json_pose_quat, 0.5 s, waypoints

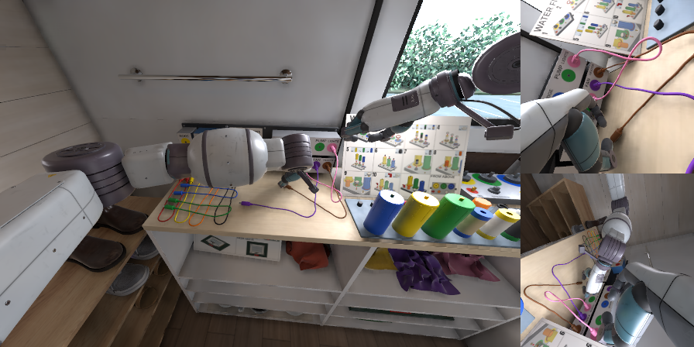R 708 -279 253, 64 -6 -77, 8 100 -1, 13, tips 24 35 134, 26 82 135, 8 54 93. L 801 -108 34, 34 35 -87, -73 69 -1, 13, tips 24 -35 133, 26 -82 135, 9 -54 93. Base. Head 0 35. Camera 264 0 453, 81 0 -58, 0 -100 0
{"right": {"position": [0.708, -0.279, 0.253], "rotation": [0.341, 0.038, 0.939, -0.020], "gripper": 0.013, "thumb": [0.024, 0.035, 0.134], "index": [0.026, 0.082, 0.135], "middle": [0.008, 0.054, 0.093]}, "left": {"position": [0.801, -0.108, 0.034], "rotation": [0.232, -0.383, 0.889, 0.095], "gripper": 0.013, "thumb": [0.024, -0.035, 0.133], "index": [0.026, -0.082, 0.135], "middle": [0.009, -0.054, 0.093]}, "base": [0.000, 0.000, 0.000], "head": [-0.002, 0.619]}

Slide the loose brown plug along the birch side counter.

{"right": {"thumb": [0.025, 0.034, 0.133], "index": [0.025, 0.082, 0.136]}, "left": {"position": [0.800, -0.110, -0.005], "rotation": [0.078, -0.393, 0.916, 0.032], "index": [0.025, -0.083, 0.136]}}
